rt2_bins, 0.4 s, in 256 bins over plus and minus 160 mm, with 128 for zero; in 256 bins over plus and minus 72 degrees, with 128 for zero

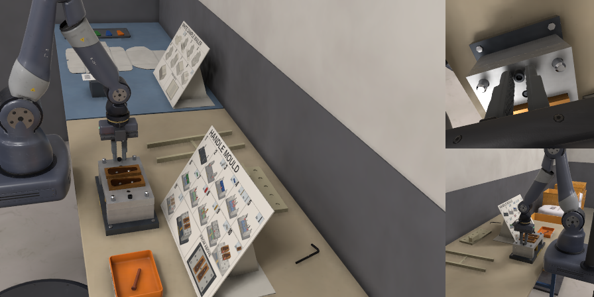R 327 18 109, 0 0 -100, 100 0 0, 17. Base. Camera 159 -1294 899, 32 81 -49, 94 -32 7

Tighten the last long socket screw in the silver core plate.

0 128 128 128 127 128 213 216 128 128 128
